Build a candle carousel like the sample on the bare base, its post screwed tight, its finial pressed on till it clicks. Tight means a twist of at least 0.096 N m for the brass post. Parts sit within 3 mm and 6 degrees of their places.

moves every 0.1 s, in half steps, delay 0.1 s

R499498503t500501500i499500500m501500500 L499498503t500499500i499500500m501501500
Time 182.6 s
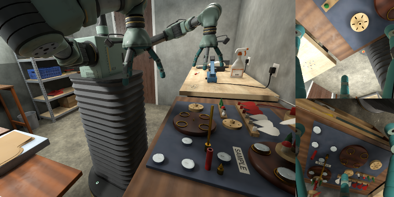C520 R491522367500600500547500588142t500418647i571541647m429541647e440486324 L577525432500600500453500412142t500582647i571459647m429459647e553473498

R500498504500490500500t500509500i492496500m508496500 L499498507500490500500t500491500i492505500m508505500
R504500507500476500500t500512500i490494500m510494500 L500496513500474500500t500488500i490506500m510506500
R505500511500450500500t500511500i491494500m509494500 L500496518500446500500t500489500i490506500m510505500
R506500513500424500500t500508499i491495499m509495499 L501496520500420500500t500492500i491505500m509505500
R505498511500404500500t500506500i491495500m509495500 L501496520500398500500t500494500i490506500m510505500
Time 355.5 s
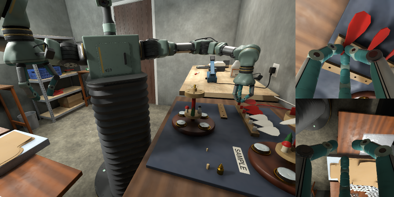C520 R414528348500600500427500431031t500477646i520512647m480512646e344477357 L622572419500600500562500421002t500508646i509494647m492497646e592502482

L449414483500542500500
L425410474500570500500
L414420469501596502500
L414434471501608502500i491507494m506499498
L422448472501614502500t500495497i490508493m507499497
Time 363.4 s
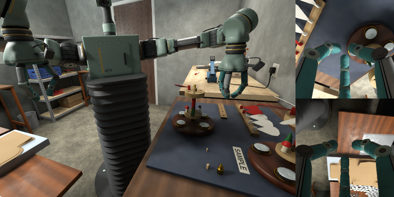C520 R413528348500600500427500431031t500477646i520512647m480512646e344478357 L576547371500600500435500424016t500516646i514492647m486492646e591492440

L549544476500380500500
L549546476500380500500
L549548474500378500500
L557556470499382498500
L566566466499390498500
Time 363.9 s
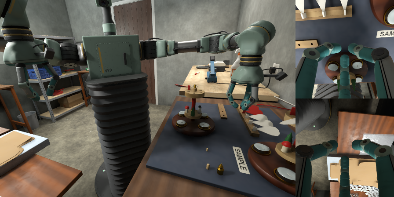C520 R413528348500600500427500431031t500477646i520512647m480512646e344478357 L587557366500600500516500401016t500516646i514492647m486492646e591499437

L566568466499412498500
L556560473500442500500
L536542482498470501500
L518522491
hold
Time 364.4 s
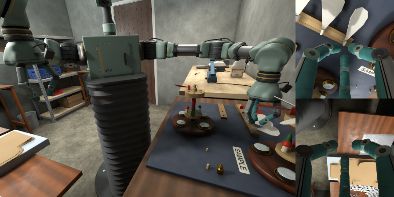C520 R414528348500600500427500431031t500477646i520512647m480512646e344478357 L598569359499600500561501421016t500516646i514492647m486492646e589507430

L500498500499500498500
hold
hold
L497498504
hold
L497504504
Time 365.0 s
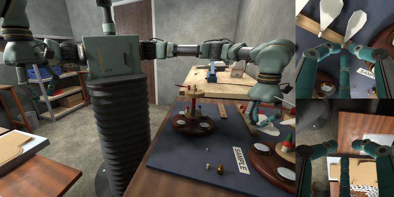C520 R413528348500600500427500431031t500477646i520512647m480512646e344478357 L599570359500600500562500421016t500516646i514492647m486492646e588507429

L498518501
L498528501
L498534501
L499526503
L497516504
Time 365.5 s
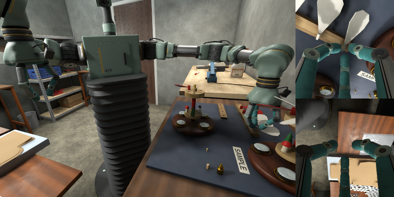C520 R413528348500600500427500431031t500477646i520512647m480512646e344478357 L598574359500600500562500421016t500516646i514492647m486492646e588510429

hold
hold
Lt500496501i495503500m503502501
hold
Lt500495500m504502500
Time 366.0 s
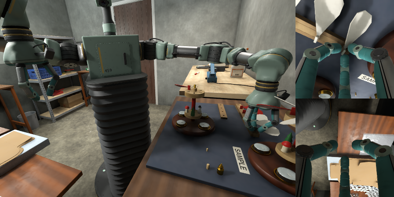C520 R413528348500600500427500431031t500477646i520512647m480512646e344478357 L598576359500600500562500421013t500514647i512493647m487493647e588511429

Lt500494500i495503500m505503500
Lt500494499i499501499m505503499
Lt500494499m501501499
Lt500497498i495503497m504502498
Lt500495497i490506495m507503496
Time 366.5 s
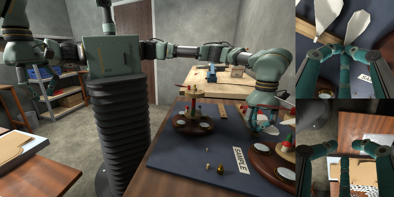C520 R413528348500600500427500431031t500477646i520512647m480512646e344478357 L598576359500600500562500421005t500508647i511494647m491495647e588511429

Lt500495497i489507495m508503496
hold
Lm507502497
hold
hold
L499488503
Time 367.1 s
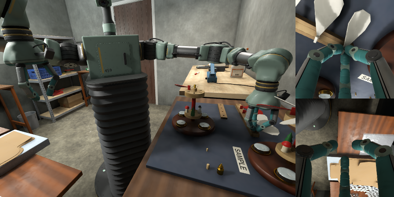C520 R413528348500600500427500431031t500477646i520512647m480512646e344478357 L598576359500600500562500421003t500508647i509494648m492496646e588511429

L499478503
L499464503
L497454504
L486446511m507500497
L471440523500498500500
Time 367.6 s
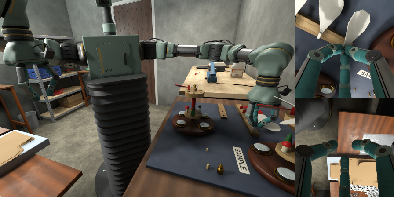C520 R413528348500600500427500431031t500477646i520512647m480512646e344478357 L598571359500600500562500421002t500508647i509494648m492497646e588509430

L448426539500488500500
L429414550500472500500
L418408556500444500500
L418410556502418499500t500494497i489507494
L420416555502400499500t500493497i488508493m508501496
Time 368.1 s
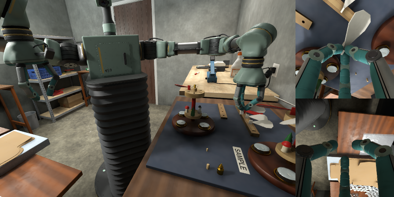C520 R413528348500600500427500431031t500477646i520512647m480512646e344478357 L587556368501600499576499435002t500508647i510494648m492496646e591502437

L423420551502392499500t500493496i488509492m509501495
L423424551500390500500
L423428551500390500500m509501496
L419434553500392500500
L415438553500394500500
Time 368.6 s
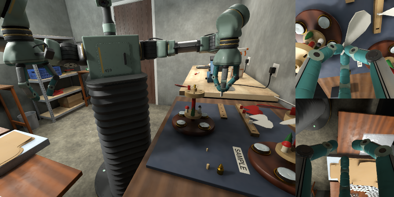C520 R413528348500600500427500431031t500477646i520512647m480512646e344478357 L571540378501600500600499505002t500508646i509495647m493496646e592499442

L406450555500404500500
L404464554500420500500e496492482
L417484545501446502500e497496484
L438500533501470502500
L462506518501486502500
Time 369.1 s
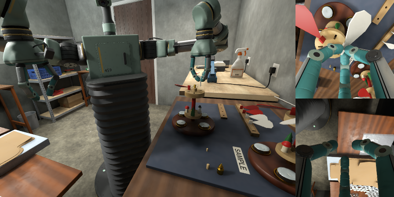C520 R413528348500600500427500431031t500477646i520512647m480512646e344477357 L553532388502600500581498559002t500508646i509495647m493496646e592497441

Lt501496498i490507494m505499498
Lt501496498
Lt501496498
Lt501495498
hold
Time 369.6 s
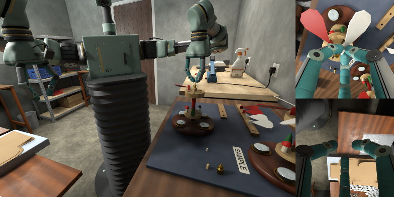C520 R413528348500600500427500431031t500477646i520512647m480512646e344477357 L549533390501600501578499562003t500508646i509495647m492496646e592498440

L499502503501502502500
L500508500503502505500
L500514500504504507500
L500518500
L499518503502500504500
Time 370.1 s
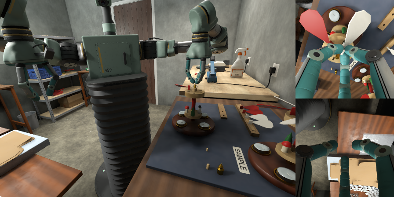C520 R413528348500600500427500431031t500477646i520512647m480512646e344477357 L549535390498600502579500561002t500508647i509495647m492496646e592499440

L499518503
L497514504498494501500
L497512504498492501500
L497508504500492500500
hold
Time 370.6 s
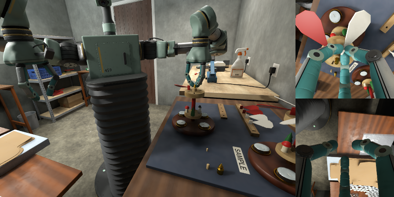C520 R413528348500600500427500431031t500477646i520512647m480512646e344477357 L549538390497600502578501563002t500508647i509495647m492496646e592502441

hold
hold
hold
L499498503t500498499i495504497m503500499
Lt500500499i499500500m501500500
Lt500502500i501499500m499499500
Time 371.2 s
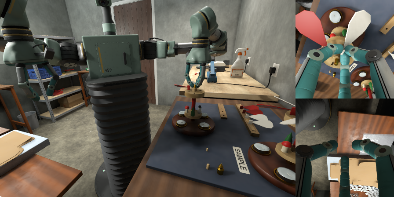C520 R413528348500600500427500431031t500477646i520512647m480512646e344477357 L549539390497600503577500564003t500508647i510494648m492496646e592502441

Lt500503500i502499500m497498500
Lt500504500i503499499m496497500
hold
Lt500503500
Li500500499
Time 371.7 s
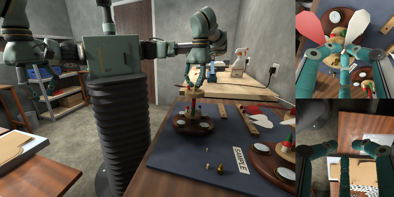C520 R413528348500600500427500431031t500477646i520512647m480512646e344477357 L549539390497600503577500564012t500513646i513493647m488493646e592502441

L499496503t500501500i499500500
L500494504i499500500
L500488504
L500480504
L506474504t500502500i501499500m498499500
L521470506500502500500
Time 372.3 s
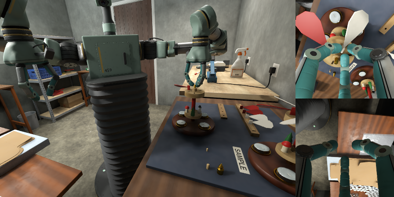C520 R413528348500600500427500431031t500477646i520512647m480512646e344477357 L549537390497600503577500564012t500514646i513493647m488493647e592501441

L541480511500508500500
L562496518497518499500
L586520525497538499500
L608540530496564500500
L623556533496588500500
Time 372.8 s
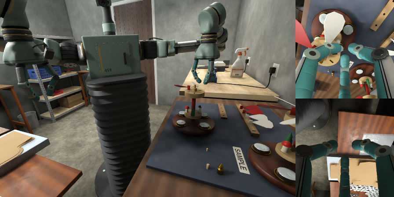C520 R413528348500600500427500431031t500477646i520512647m480512646e344477357 L561536393498600502585501553016t500516646i514492647m486492647e593499449

L631564536496604500500
L631570536497614499500
L631572536496618497500
L629574537496620497500
L629576537496620497500
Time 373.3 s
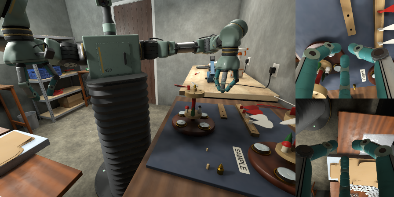C520 R414528348500600500427500431031t500477646i520512647m480512646e344477357 L588551399498600501598502482016t500516646i514492647m486492647e594501467

L627576536496610497500
L622576536496592497500
L606568531498566496500
L580554523498538496500
L549536514499518498500
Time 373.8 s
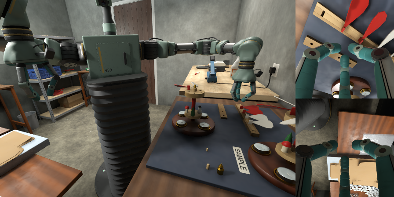C520 R414528348500600500427500431031t500477646i520512647m480512646e344477357 L613566406499600500566501424016t500516646i514492647m486492647e593503474

L521518507499506498500
hold
L499498503
hold
hold
hold
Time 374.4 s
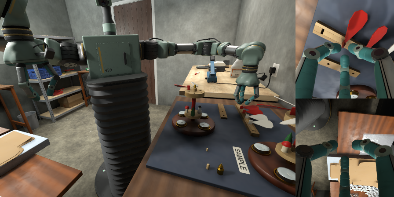C520 R414528348500600500427500431031t500477646i520512647m480512646e344477357 L618570408500600500562500421016t500516646i514492647m486492647e593504474

hold
L496496500
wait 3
L497510499
L497522499
L498532501500502500500
L498528501
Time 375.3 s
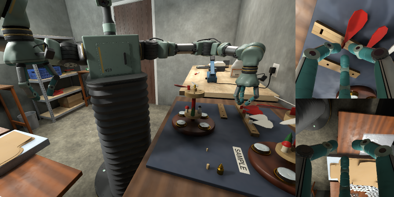C520 R414528348500600500427500431031t500477646i520512647m480512646e344477357 L618572407500600500562500421016t500516646i514492647m486492647e593504473

L498518501
hold
hold
Lt500496500i496503500m504502500
Lt500495500i495503500
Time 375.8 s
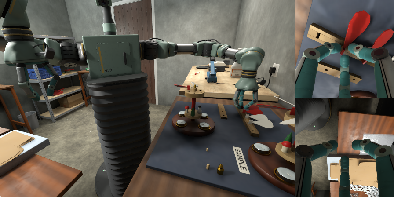C520 R414528348500600500427500431031t500477646i520512647m480512646e344477357 L618576407500600500561500421016t500516646i514492647m486492647e593505473

Lt500495500i495503500m504502500
Lt500495500i495503499m505503500
Lt500495500i499501499
Lt500499499i497502498m501501499
Lt500497498i493504496m505502497
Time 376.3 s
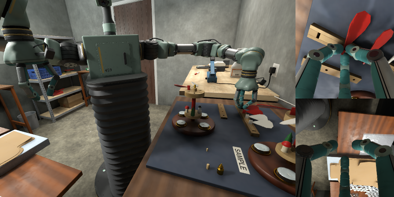C520 R414528348500600500427500431031t500477646i520512647m480512646e344477357 L618576407500600500561500421005t500510647i510494648m490495647e593505473

Lt500494496i488507493m509504494
Li488507493
hold
Li490507494m508501496
hold
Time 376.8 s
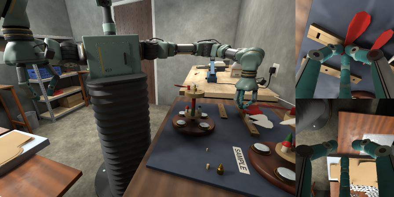C520 R414528348500600500427500431031t500477646i520512647m480512646e344477357 L618576407500600500561500421002t500509646i509494647m492497645e593505473

Lt500494497i490508494
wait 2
L498488501m508500497
L498478501
L498464501
L496454502
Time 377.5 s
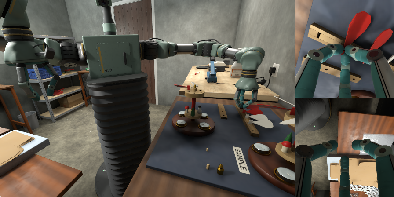C520 R414528348500600500427500431031t500477646i520512647m480512646e344477357 L618575407500600500561500421002t500509646i509494647m492497645e593505473

L483440497500498500500
L464426491500496500500
L431414478500488500500i490509494m508499497
L401404466500478500500
L377404458500468500500
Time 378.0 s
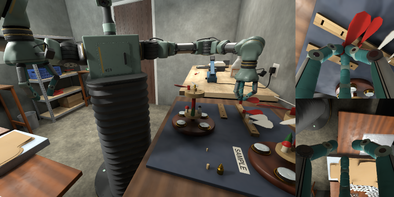C520 R414528348500600500427500431031t500477646i520512647m480512646e344477357 L613563406500600500563500422002t500509646i509494647m493497645e593503474

L365406452500460500500
Re504500498 L361412452500456500500e505478437
L358416451500454500500
L356418450500454500500
L354424451500456500500i489509493m507498497
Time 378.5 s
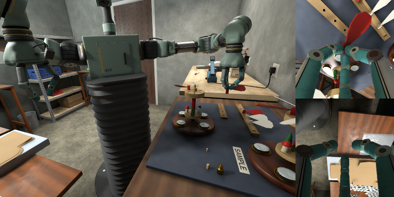C520 R414528348500600500427500431031t500477646i520512647m480512646e344477357 L587544396501600499582499442002t500509646i509495647m493497646e594499465

L356432450500462500500
L363446456500470500500
L391470464500482500500
L422492476500490500500
L458506487
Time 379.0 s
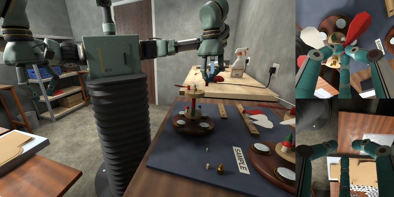C520 R413528348500600500427500431031t500477646i520512647m480512646e344477357 L558532386502600500593498464002t500509646i509495647m493496645e592495443

hold
hold
hold
hold
Lt501495497i489510493m506498498
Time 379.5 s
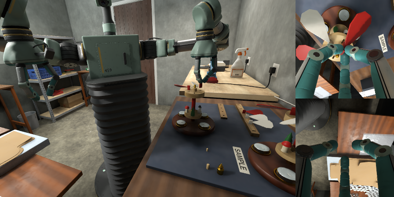C520 R413528348500600500427500431031t500477646i520512647m480512646e344477357 L553533384502600500594498466002t500509646i509495647m493496645e591496438

hold
hold
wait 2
L500506504497498504500
L500512504496496506500
L500518504496496506500
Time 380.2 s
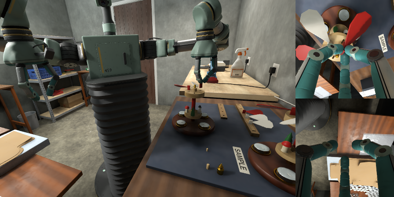C520 R413528348500600500427500431031t500477646i520512647m480512646e344477357 L553533384501600500594499466002t500509646i509495647m493496646e591496439

L500518504
L499516503
L499514503
L498514501
L499512503
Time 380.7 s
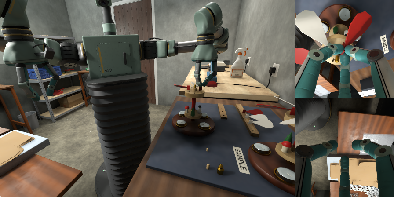C520 R413528348500600500427500431031t500477646i520512647m480512646e344477357 L553537384499600498595501468002t500509646i509495647m493496646e592499441

L499508503
hold
hold
hold
hold
hold
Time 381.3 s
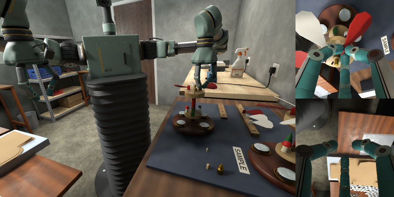C520 R413528348500600500427500431031t500477646i520512647m480512646e344477357 L553539384499600498595501468002t500509646i509495647m493496646e592500441

Lt501496498i491508494m504499499
Lt500498499i496503498m502499499
L501496502t500501500i501500500m499500500
Lt500502500i502499500m498499500
Lt500503500i502499500m498498500
hold
